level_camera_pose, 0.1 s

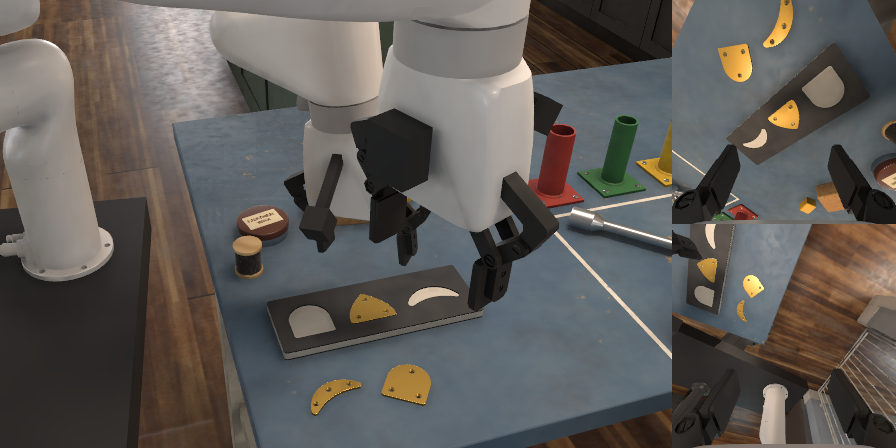R 72 316 410, 0 100 0, 65 0 -76, 89. L 35 480 641, 13 99 -6, -90 14 41, 89. Camera 584, 0 58 82, 100 -1 0
R518579353500600500565500424089 L509620410513599494410514541089

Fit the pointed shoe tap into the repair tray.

L505613412528595487414531540089
